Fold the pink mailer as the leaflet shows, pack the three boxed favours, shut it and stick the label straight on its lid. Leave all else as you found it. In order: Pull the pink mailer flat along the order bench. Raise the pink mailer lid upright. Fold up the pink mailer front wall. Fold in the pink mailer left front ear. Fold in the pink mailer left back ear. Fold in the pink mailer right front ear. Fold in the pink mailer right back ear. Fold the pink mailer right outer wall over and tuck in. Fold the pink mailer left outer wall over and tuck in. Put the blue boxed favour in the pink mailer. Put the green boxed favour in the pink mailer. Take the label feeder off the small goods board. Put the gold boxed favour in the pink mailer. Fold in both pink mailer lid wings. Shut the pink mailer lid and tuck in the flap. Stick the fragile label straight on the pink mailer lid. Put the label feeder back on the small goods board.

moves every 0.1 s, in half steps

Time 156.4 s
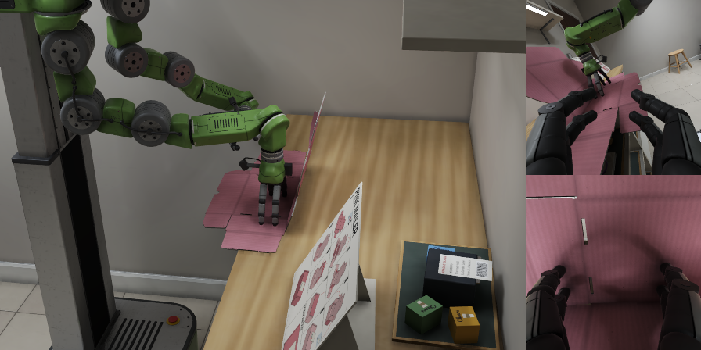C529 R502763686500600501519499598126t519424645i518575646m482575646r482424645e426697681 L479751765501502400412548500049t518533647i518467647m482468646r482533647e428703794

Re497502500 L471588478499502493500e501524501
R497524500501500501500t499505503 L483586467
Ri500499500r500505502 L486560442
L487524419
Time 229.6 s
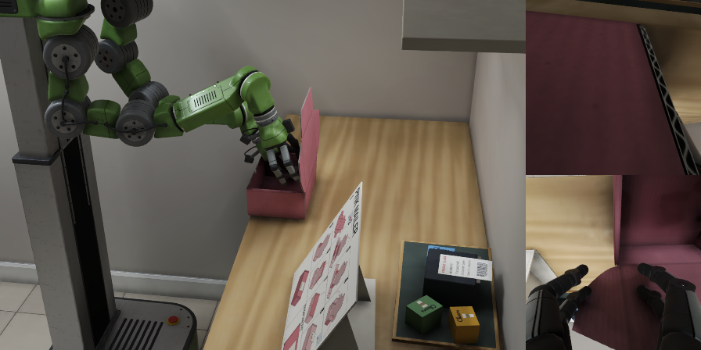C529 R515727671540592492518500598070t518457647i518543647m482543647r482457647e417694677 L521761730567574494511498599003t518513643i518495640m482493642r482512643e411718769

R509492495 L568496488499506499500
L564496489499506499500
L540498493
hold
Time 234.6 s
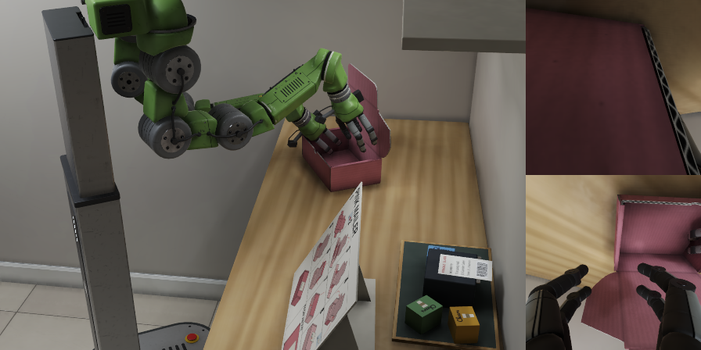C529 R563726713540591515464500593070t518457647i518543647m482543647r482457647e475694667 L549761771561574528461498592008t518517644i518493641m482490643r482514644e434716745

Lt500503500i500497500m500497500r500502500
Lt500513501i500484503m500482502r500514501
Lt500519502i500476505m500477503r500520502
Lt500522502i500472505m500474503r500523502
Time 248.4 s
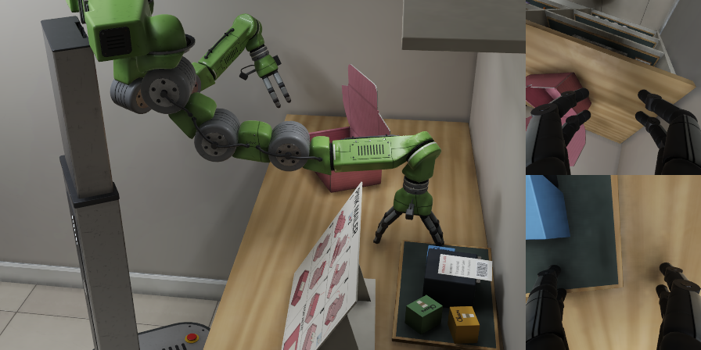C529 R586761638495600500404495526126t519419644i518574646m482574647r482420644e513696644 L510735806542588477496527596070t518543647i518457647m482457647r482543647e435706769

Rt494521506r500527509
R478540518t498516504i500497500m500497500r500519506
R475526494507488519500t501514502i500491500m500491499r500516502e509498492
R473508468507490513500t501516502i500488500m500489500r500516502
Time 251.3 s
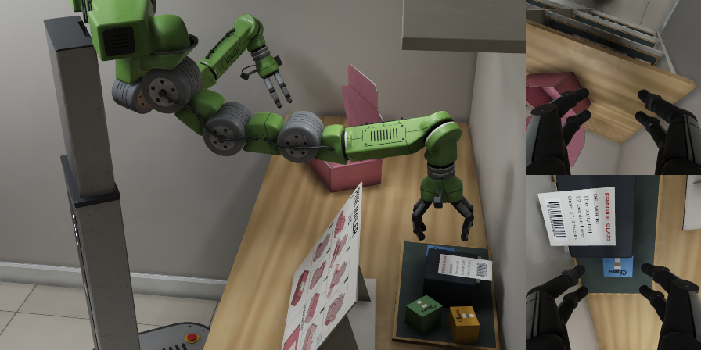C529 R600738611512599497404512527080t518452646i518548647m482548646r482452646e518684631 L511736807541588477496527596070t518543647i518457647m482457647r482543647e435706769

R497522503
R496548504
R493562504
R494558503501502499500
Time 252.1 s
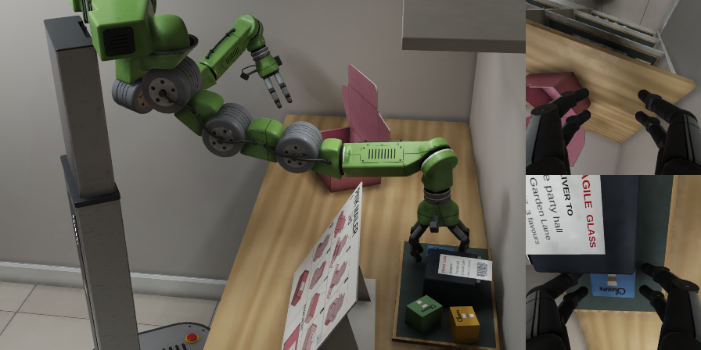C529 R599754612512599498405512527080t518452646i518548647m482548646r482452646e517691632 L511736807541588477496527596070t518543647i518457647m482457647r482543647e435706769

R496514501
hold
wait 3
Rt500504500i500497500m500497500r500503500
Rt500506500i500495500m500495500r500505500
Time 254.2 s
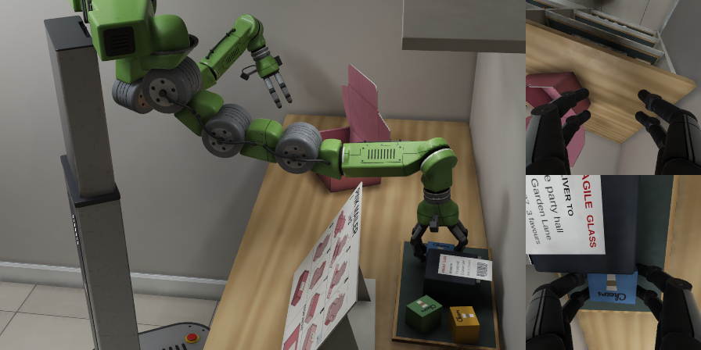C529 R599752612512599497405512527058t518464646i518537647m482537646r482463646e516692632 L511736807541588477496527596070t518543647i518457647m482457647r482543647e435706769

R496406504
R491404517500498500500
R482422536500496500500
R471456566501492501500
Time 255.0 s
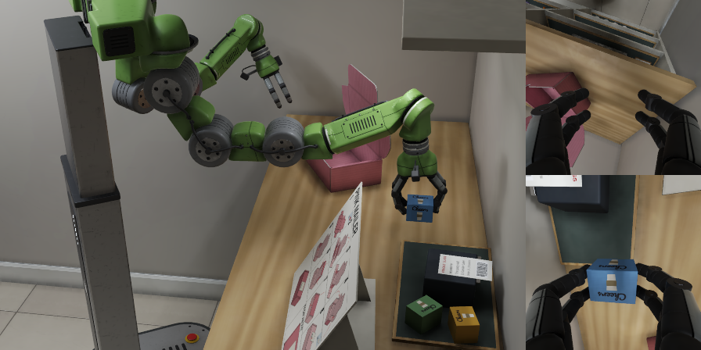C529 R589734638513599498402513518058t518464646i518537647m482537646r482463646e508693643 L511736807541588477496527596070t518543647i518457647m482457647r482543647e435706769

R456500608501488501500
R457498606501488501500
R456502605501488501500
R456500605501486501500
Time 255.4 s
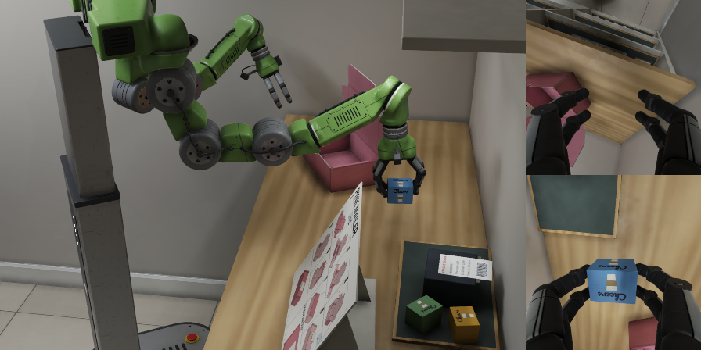C529 R582734657513599499401513510058t518464646i518537647m482537646r482463646e501698653 L511736807541588477496527596070t518543647i518457647m482457647r482543647e435706769

R457500606500486503500
R457498606500488503500
R456500605501488501500
R457500603501488501500
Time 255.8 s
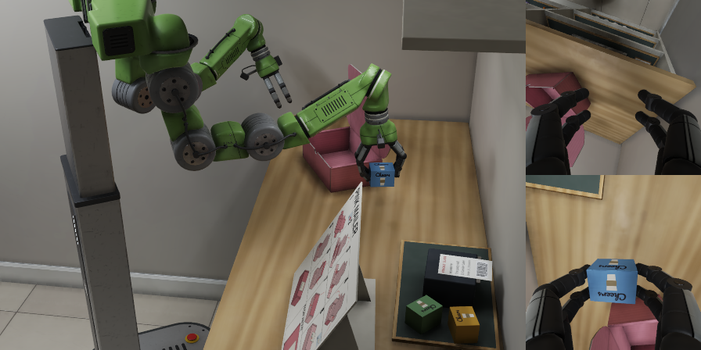C529 R573734679512599500401512501058t518464646i518537647m482537646r482463646e495699662 L511736807541588477496527596070t518543647i518457647m482457647r482543647e435706769

R457498603501488501500
R459498602501488501500
R459498602501488501500
R463498604500488500500
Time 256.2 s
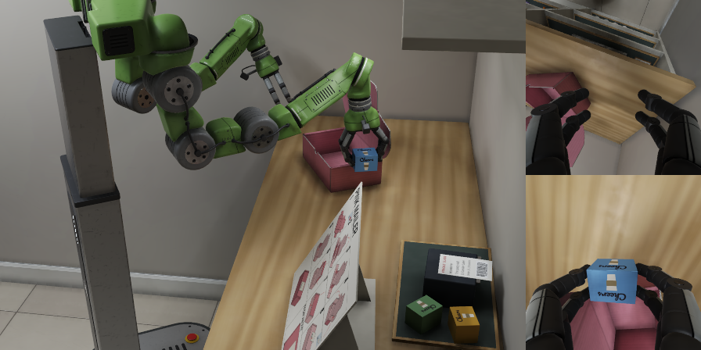C529 R564734703511599501401511492058t518464646i518537647m482537646r482463646e491698671 L511736807541588477496527596070t518543647i518457647m482457647r482543647e435706769

R467498605501488499500
R468498607503488500500
R467500605501488501500e503494552 Le501498501
R470500605501488499500
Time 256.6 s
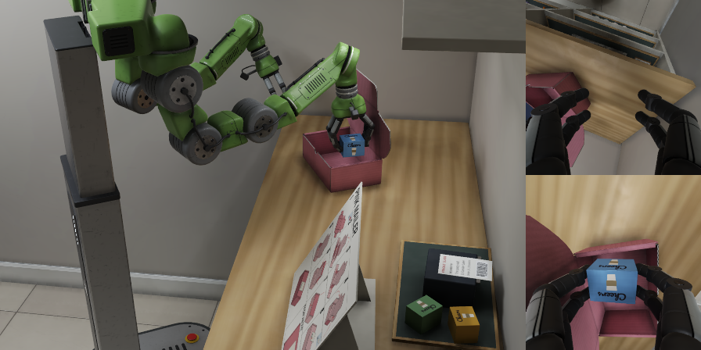C529 R557735726511599502402511483058t518464646i518537647m482537646r482463646e490696681 L511736807541588477496527596070t518543647i518457647m482457647r482543647e435706769

R470500605501488499500
R470496605501488499500
R469498604501488499500
R469498604503488500500
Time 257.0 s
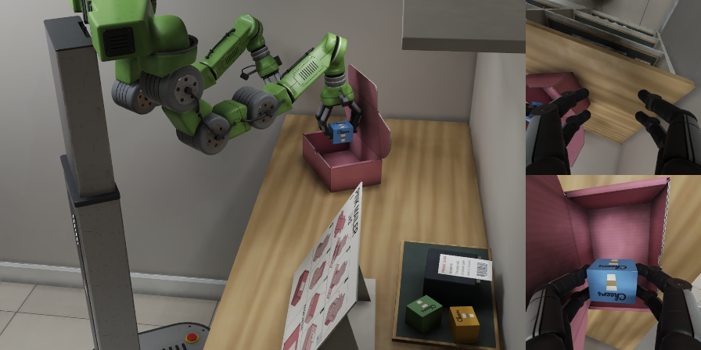C529 R552735746512599502404512476058t518464646i518537647m482537646r482463646e490693693 L511736807541588477496527596070t518543647i518457647m482457647r482543647e434706769

R473498597503490500500
R483496560501494499500
hold
R497498497
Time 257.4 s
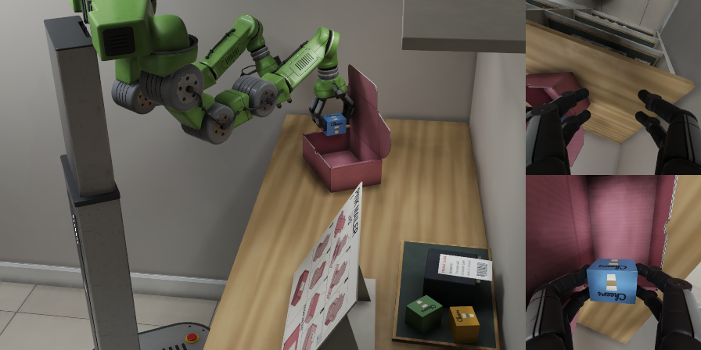C529 R548735760512599503405512471058t518464646i518537647m482537646r482463646e490688701 L511736807541588477496527596070t518543647i518457647m482457647r482543647e434706769

hold
hold
hold
R499500496
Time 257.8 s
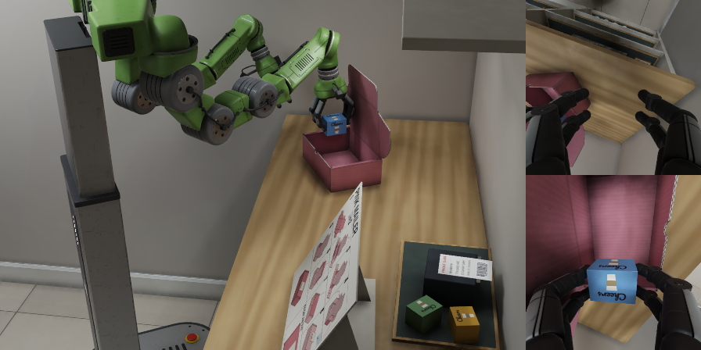C529 R549735760512599504405512471058t518464646i518537647m482537646r482463646e490688701 L511736807541588477496527596070t518543647i518457647m482457647r482543647e434706769

R502500493
hold
hold
hold
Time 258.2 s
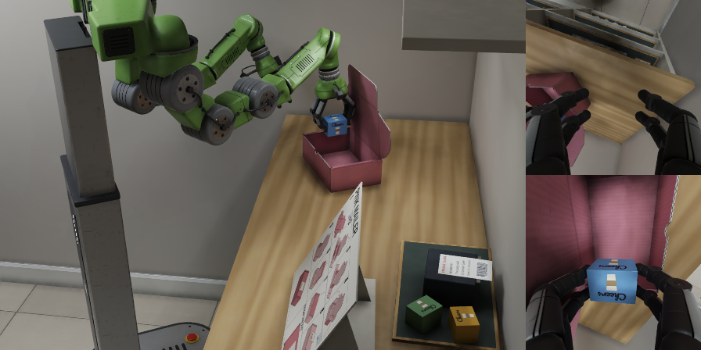C529 R549735759512599504405512471058t518464646i518537647m482537646r482463646e490689701 L511736807541588477496527596070t518543647i518457647m482457647r482543647e434706769

hold
R497528497
R497558500
R496574498
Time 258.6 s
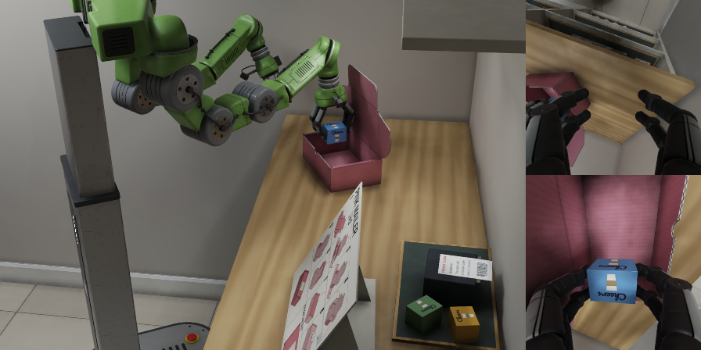C529 R549743759512599503405512471058t518464646i518537647m482537646r482463646e490692700 L511736807541588477496527596070t518543647i518457647m482457647r482543647e434706769

R499568499
R497564497
R499552499
R499536499
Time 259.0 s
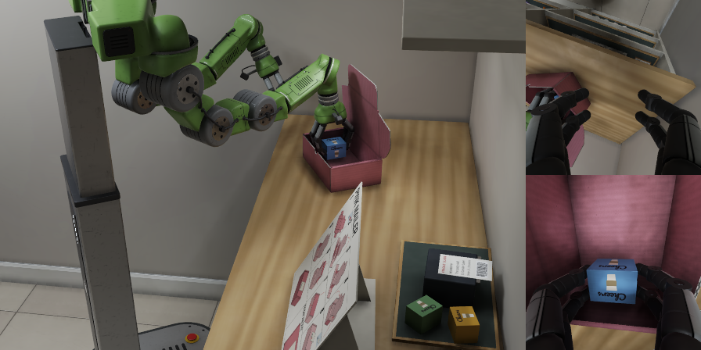C529 R549756759511599503405512471058t518464646i518537647m482537646r482463646e489697700 L511736807541588477496527596070t518543647i518457647m482457647r482543647e434706769

R497522497
R497510497
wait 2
Rt500508499i500488499m500489499r500511499
Rt500503500i500496500m500496500r500504500
Rt500499500i500501500m500501500r500499500
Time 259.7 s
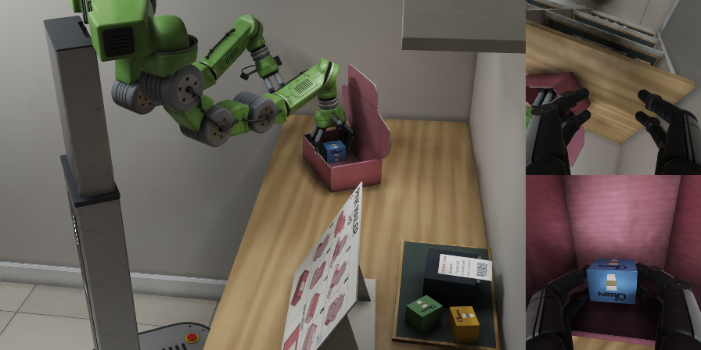C529 R549758759512599504405512471061t518462647i518538647m482538646r482462647e489699700 L511736807541588477496527596070t518543647i518457647m482457647r482543647e434706769

Rt500499500i500501500m500501500r500499500
Rt500498500i500502500m500502500r500498500
Rt500498500i500502500m500502500r500498500
Rt500494500i500505500m500505500r500495500
Rt500493500i500507500m500507500r500493500
Ri500505500
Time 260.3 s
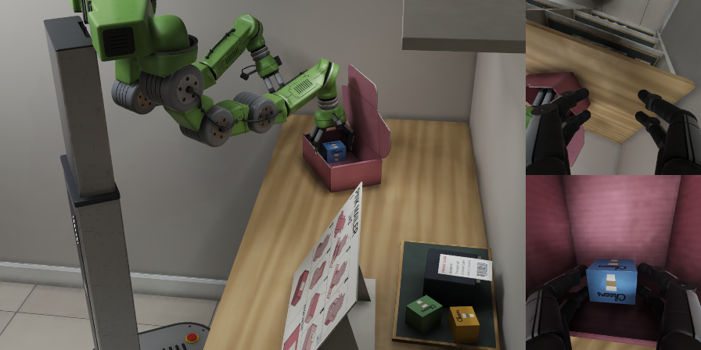C529 R549758759512599504405512471073t518455647i518544647m482544647r482456647e489699700 L511736807541588477496527596070t518543647i518457647m482457647r482543647e434706769

Rr500497500
R500494497
R500472497
R499448496
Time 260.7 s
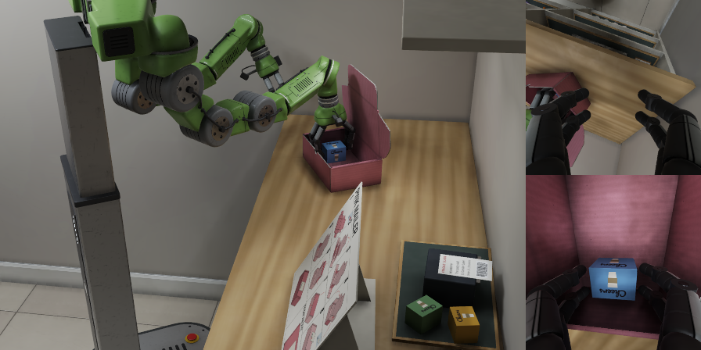C529 R549755759512599504405512471076t518454647i518545647m482546646r482454647e489698700 L511736807541588477496527596070t518543647i518457647m482457647r482543647e434706769

R499430496
R499422496
R500418497
R499424496
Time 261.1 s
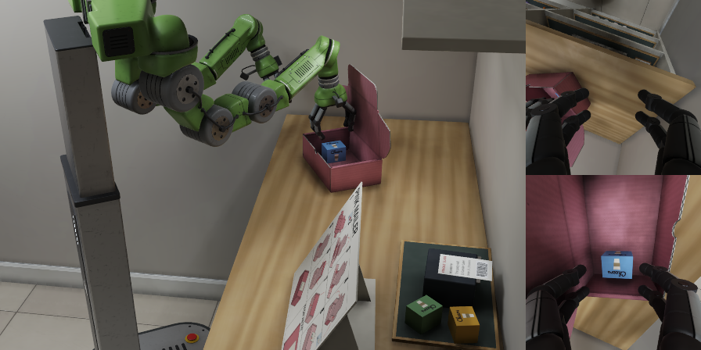C529 R549739759512599504405513471076t518454647i518545647m482546646r482454647e490692700 L511736807541588477496527596070t518543647i518457647m482457647r482543647e434706769

R499452496
hold
hold
hold
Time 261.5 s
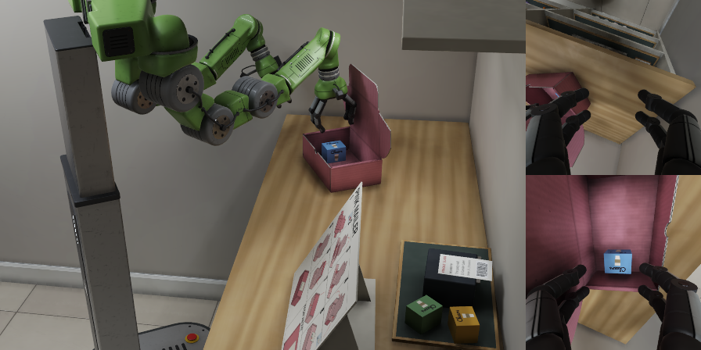C529 R549735759512599504405512471076t518454647i518545647m482546646r482454647e490688700 L511736807541588477496527596070t518543647i518457647m482457647r482543647e434706769

R501498455501514501500t500501500
R507496411504528502500
R510496389506536503500
R510496389504538502500e491530437 Le503498503
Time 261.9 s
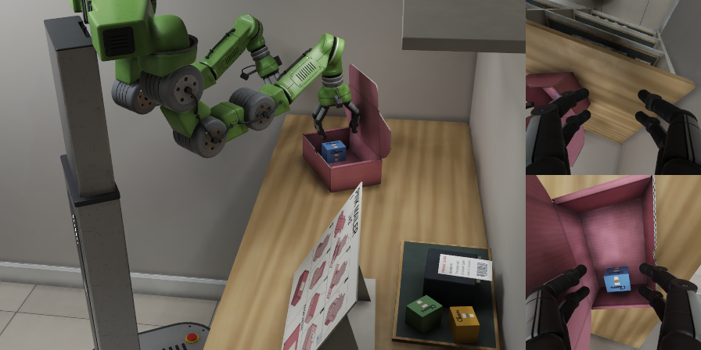C529 R550734745512599504402512487075t518455647i518545647m482546646r482454647e488693691 L511736807541588477496527596070t518543647i518457647m482457647r482543647e434706769

R510496389504538502500
R510498391504538502500
R512498393504540502500
R513502391503542503500
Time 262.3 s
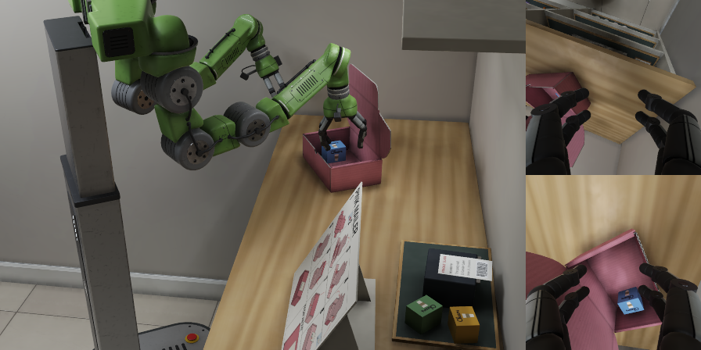C529 R553734723513599505402512515075t518455647i518545647m482546646r482454647e485698678 L511736807541588477496527596070t518543647i518457647m482457647r482543647e434706769

R515502390503542503500
R515502390504540502500
R513500391504540502500
R513500391504540502500
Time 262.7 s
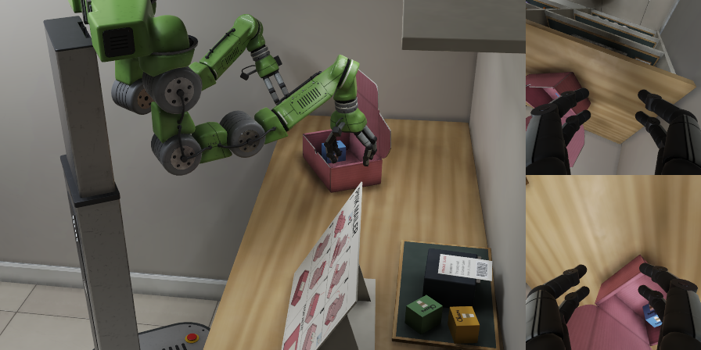C529 R557734698513599505412509546075t518455647i518545647m482546646r482454647e482699667 L511736807541588477496527596070t518543647i518457647m482457647r482543647e434706769

R513502391504542502500
R513502394504542502500
R513500394504542502500
R513500394504540502500
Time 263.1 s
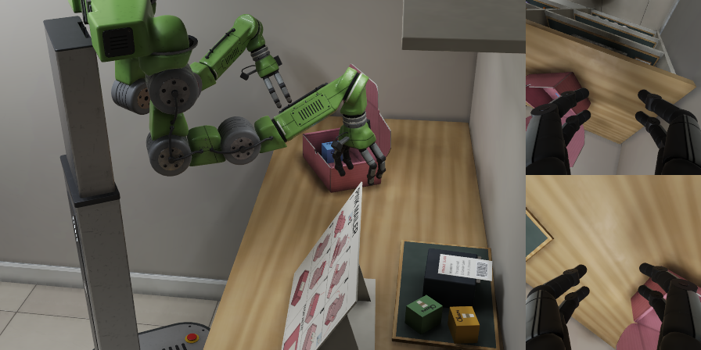C529 R559735679513599505427506568075t518455647i518545647m482546646r482454647e481699659 L511736807541588477496527596070t518543647i518457647m482457647r482543647e435706769

R513502394504540502500
R513502394504540502500
R515500393503542500500
R515500393503542500500
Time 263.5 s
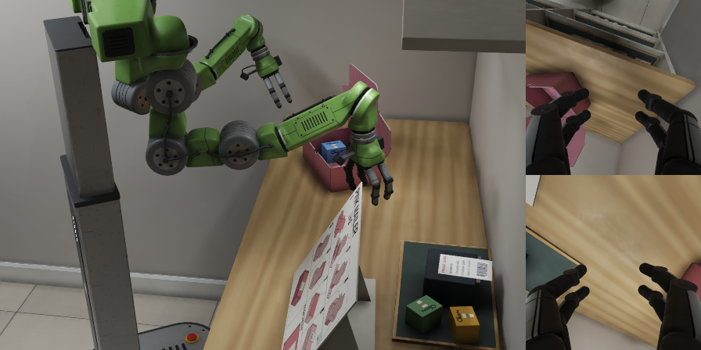C529 R563735657513599505450503587075t518455647i518545647m482546646r482454647e481698651 L511736807541588477496527596070t518543647i518457647m482457647r482543647e435706769

R513500394504540502500
R512500401504538502500
R508500438501524501500
R501500477
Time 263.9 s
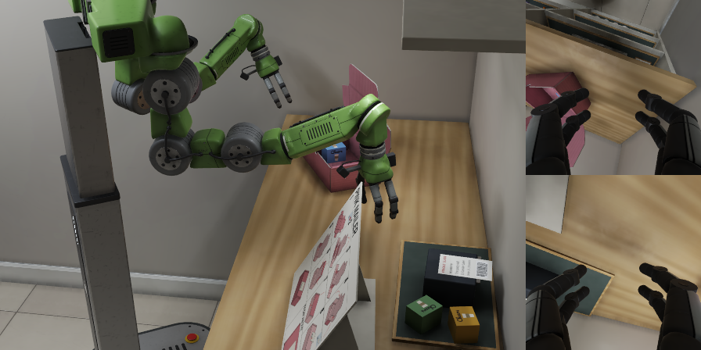C529 R566736637512599504474499596075t518455647i518545647m482546646r482454647e484697645 L511736807541588477496527596070t518543647i518457647m482457647r482543647e435706769

R497498500499502499500
hold
hold
hold
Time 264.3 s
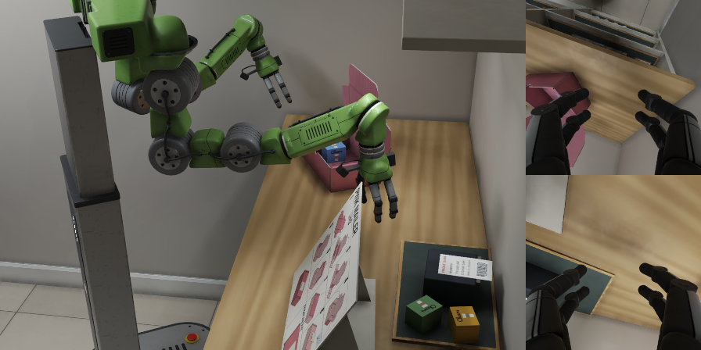C529 R565736638513599504474500597075t518455647i518545647m482546646r482454647e484697645 L511736807541588477496527596070t518543647i518457647m482457647r482543647e435706769

hold
hold
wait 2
R499494501 L497496500
R499484501e504496502 L497484500e503488503
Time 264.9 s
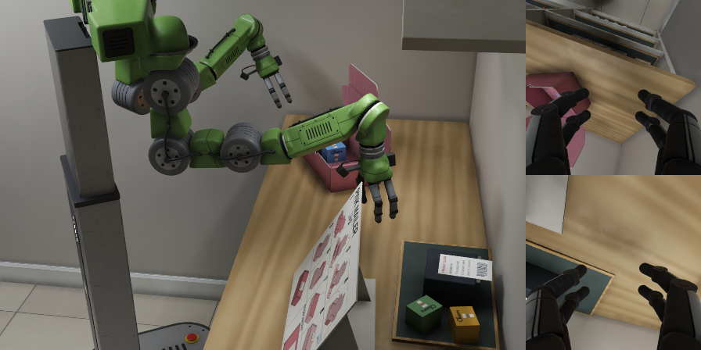C529 R565735638513599504474500597075t518455647i518545647m482546646r482454647e484697645 L511736807541588477496527596070t518543647i518457647m482457647r482543647e435706769

R497472500e506488500 L499472499e504480504
R497472500e503482500 L499470499e504478504
R499478499e503482500 L497478500e503480503
R499482499e503484500 L497484500e501482501
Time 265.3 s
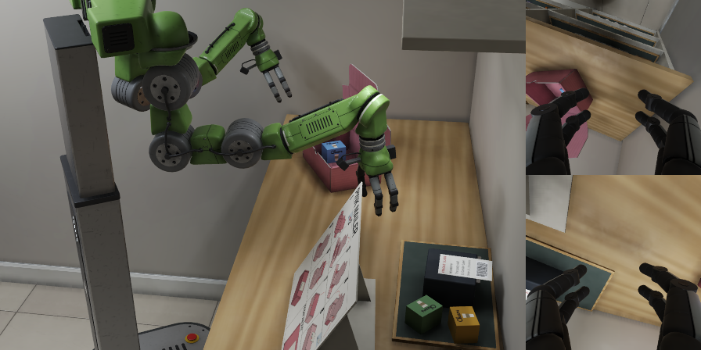C529 R565731638513599504474500597075t518455647i518545647m482546646r482454647e485694645 L511730807541588477496527596070t518543647i518457647m482457647r482543647e435701769

R497482500e500484500 L497484500e501484501
R497482500e500482500 L499482499e503484503
R497482500e500482500 L499480499e503482503
R499480499e503482500 L499480499e503480503
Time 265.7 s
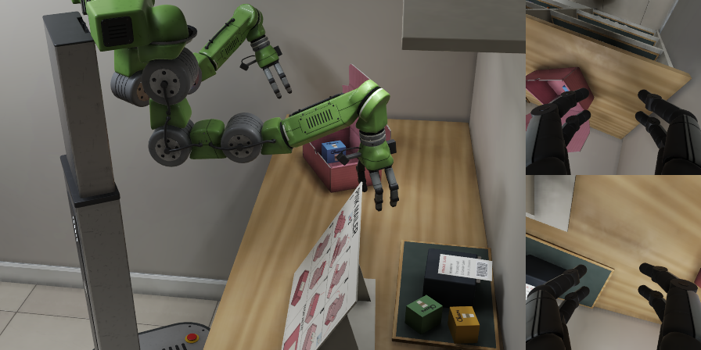C529 R565728638513599504474500597075t518455647i518545647m482546646r482454647e485690645 L511727807541588477496527596070t518543647i518457647m482457647r482543647e435698769

R499482499e501484501 L497482500e501482501
R499482499e501484501 L497482500e501482501
R497480500e500482500 L497480500e503482503
R497480500e500482500 L497482500e503482503
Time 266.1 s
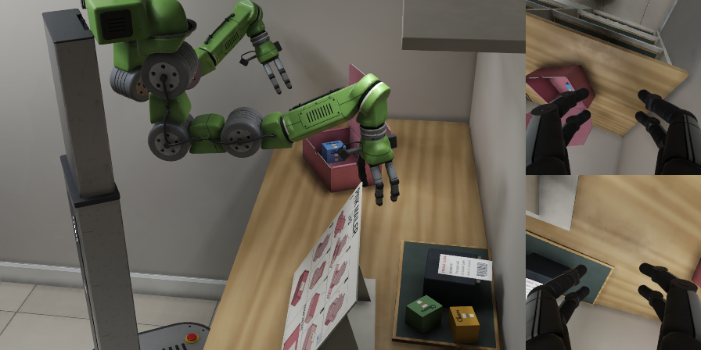C529 R565723638513599504474500597075t518455647i518545647m482546646r482454647e485686645 L511723807541588477496527596070t518543647i518457647m482457647r482543647e435694769

R497482500e500482500 L497482500e501482501
R497480500e501482501 L499480499e501482501
R497482500e501484501 L499482499e501482501
R499482499e501484501 L499482499e501482501
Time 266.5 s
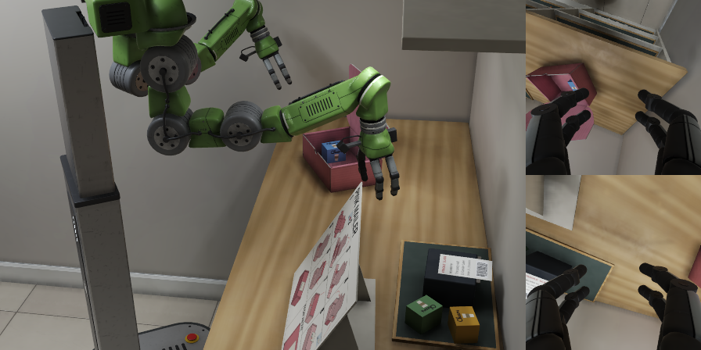C529 R565720638513599504474500597075t518455647i518545647m482546646r482454647e485683645 L511720807541588477496527596070t518543647i518457647m482457647r482543647e435690769

R499482499e503482500 L497482500e503482503
R499480499e501482501 L497480500e503482503
R497480500e501484501 L497482500e501484501
R497484500e500486500 L497484500e501484501
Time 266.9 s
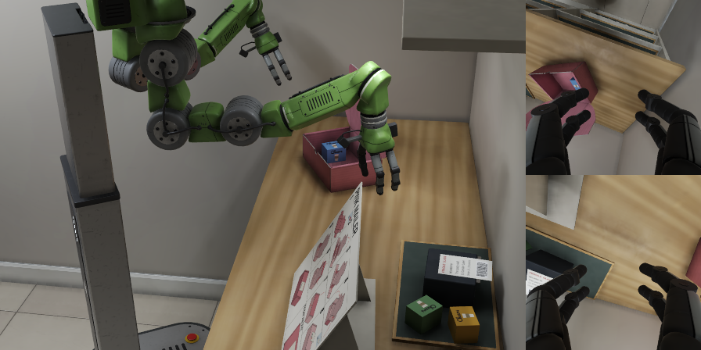C529 R565716638513599504474500597075t518455647i518545647m482546646r482454647e485679645 L511716807541588477496527596070t518543647i518457647m482457647r482543647e435687769

R497482500e501484501 L499482499e503484503
R497484500e501484501 L497482497e503484503
R499484499e501486501 L499484499e501484501
R497486500e501486501 L497486500e501484501
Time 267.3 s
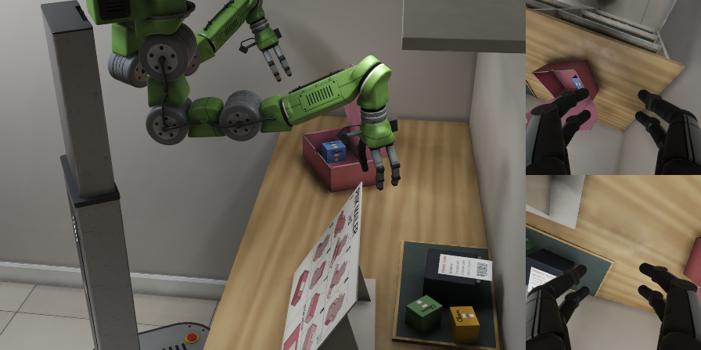C529 R565713638513599504474500597075t518455647i518545647m482546646r482454647e485676645 L511713807541588477496527596070t518543647i518457647m482457647r482543647e435684769

R497482500e501484501 L497484500e503484503
R497482500e501484501 L497482500e503484503
R499488499e500488500 Le501488501
Re500492500 Le501492501
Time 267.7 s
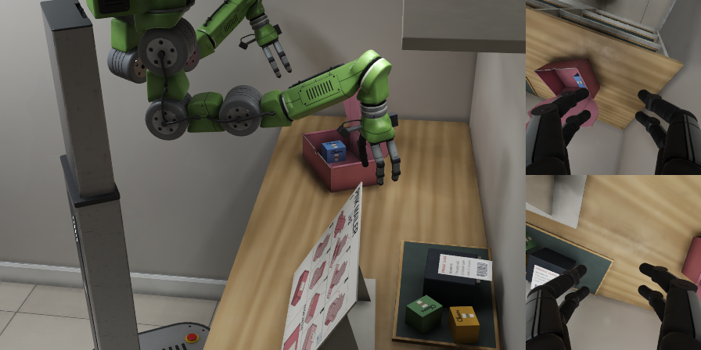C529 R565710638513599504474500597075t518455647i518545647m482546646r482454647e484673645 L511710807541588477496527596070t518543647i518457647m482457647r482543647e435681769

Re500496500 Le501496501
hold
Re500500500 Le501498501
hold
hold
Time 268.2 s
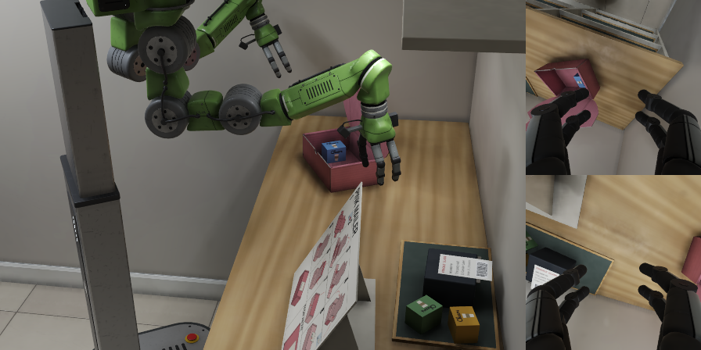C529 R566710638513599504474500597075t518455647i518545647m482546646r482454647e484672645 L511710807541588477496527596070t518543647i518457647m482457647r482543647e435680769

hold
R497498500 B498497507
B493492521
B487485538
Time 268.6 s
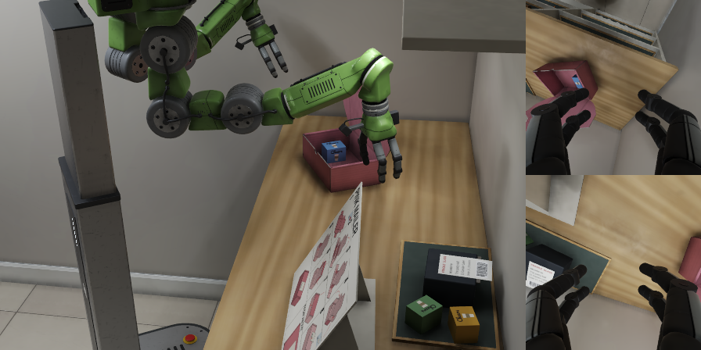C529 R567710642513599504470500596075t518455647i518545647m482546646r482454647e485672645 L506711809542588478492528596070t518543647i518457647m482457647r482543647e432680768

L495494494 B482479552
B479474563
B477472570
B477471573
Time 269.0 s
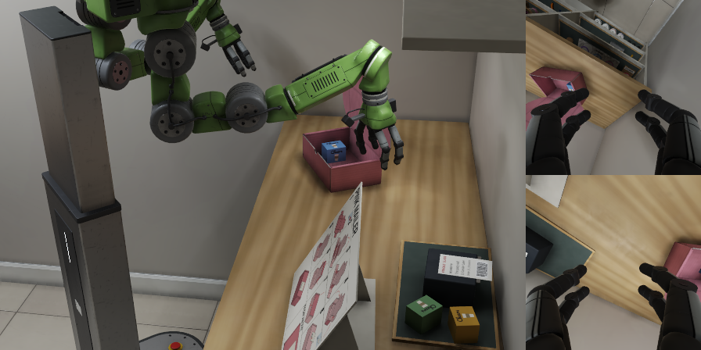C529 R568710656512599506456500590075t518455647i518545647m482546646r482454647e487672646 L482710811545588485477527593070t518543647i518457647m482457647r482543647e414680758

B477471571
B479474564
B483478554
B487484541
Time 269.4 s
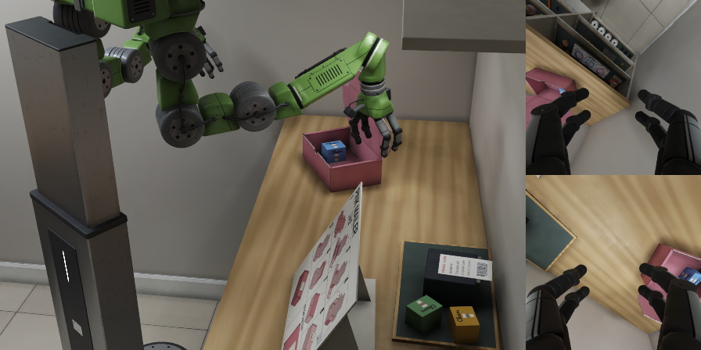C529 R568710674511599509439500579075t518455647i518545647m482546646r482454647e490672649 L452710808547588495459527587070t518543647i518457647m482457647r482543647e398680745

B492490526
hold
hold
hold
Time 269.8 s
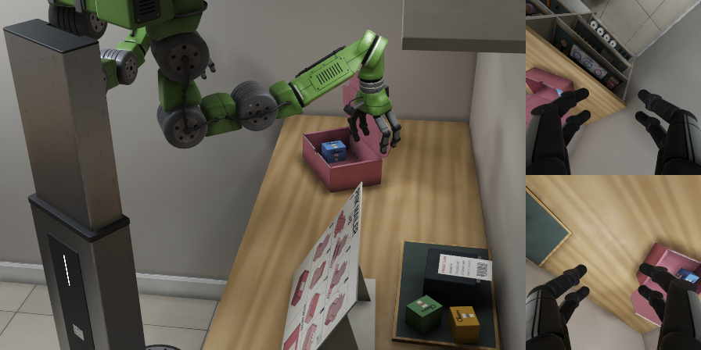C529 R568710677510599509436500577075t518455647i518545647m482546646r482454647e491672649 L448710808547588496456527586070t518543647i518457647m482457647r482543647e394680741

hold
hold
hold
hold
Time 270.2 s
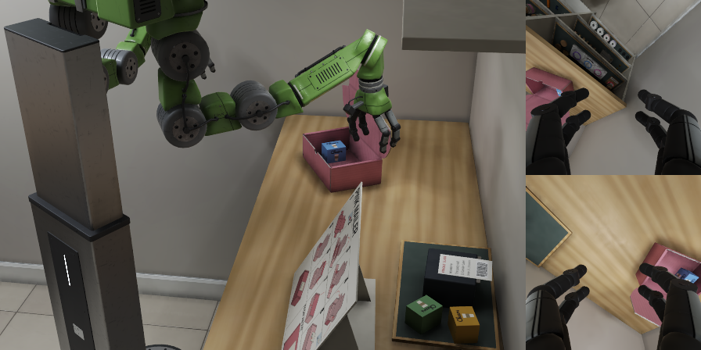C529 R567710677510599509436500577075t518455647i518545647m482546646r482454647e491672649 L448710808547588496456527586070t518543647i518457647m482457647r482543647e394680741

hold
hold
hold
hold
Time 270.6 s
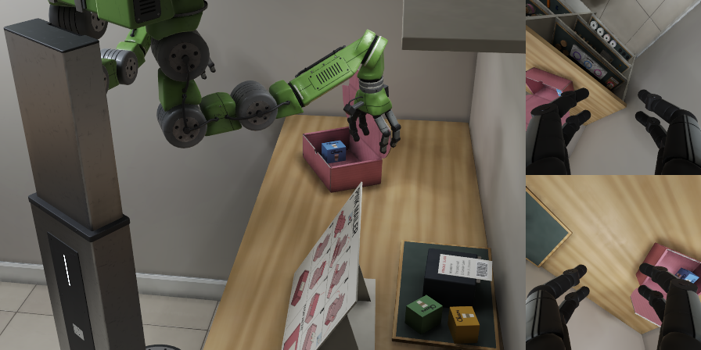C529 R567710677510599509436500577075t518455647i518545647m482546646r482454647e491672649 L448710808547588496456527586070t518543647i518457647m482457647r482543647e394680741

hold
hold
hold
hold
